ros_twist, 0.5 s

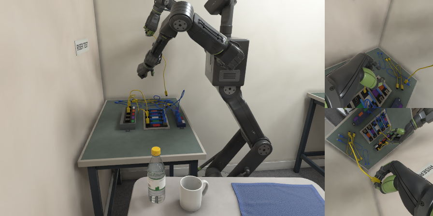R 463 -216 515, 49 -71 -51, 10 63 -77, 7, tips 15 36 125, 24 59 125, 6 58 126, -10 43 56, -22 42 51. L 451 -32 281, -29 -69 -66, -94 33 6, 15, tips 15 -26 124, 15 -68 125, 7 -43 74, -10 -40 66, -22 -39 60. Base. Camera 327 1266 553, 3 -94 -35, -100 -3 -1

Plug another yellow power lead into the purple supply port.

right_twist: {linear: {x: 0.000, y: 0.000, z: 0.000}, angular: {x: 0.00, y: 0.00, z: 0.00}}
right_gripper: {position: 0.000}
right_thumb: {thumb_x: 0.000, thumb_y: 0.000, thumb_z: 0.000}
right_index: {index_x: 0.000, index_y: 0.000, index_z: 0.000}
right_middle: {middle_x: 0.000, middle_y: 0.000, middle_z: 0.000}
right_ring: {ring_x: 0.000, ring_y: 0.000, ring_z: 0.000}
right_little: {little_x: 0.000, little_y: 0.000, little_z: 0.000}
left_twist: {linear: {x: 0.000, y: 0.000, z: 0.000}, angular: {x: 0.00, y: 0.00, z: 0.00}}
left_gripper: {position: 0.015}
left_thumb: {thumb_x: 0.000, thumb_y: 0.000, thumb_z: 0.000}
left_index: {index_x: 0.000, index_y: 0.000, index_z: 0.000}
left_middle: {middle_x: 0.000, middle_y: 0.000, middle_z: 0.000}
left_ring: {ring_x: 0.000, ring_y: 0.000, ring_z: 0.000}
left_little: {little_x: 0.000, little_y: 0.000, little_z: 0.000}
cmd_vel: {linear: {x: 0.000, y: 0.000}, angular: {z: 0.000}}
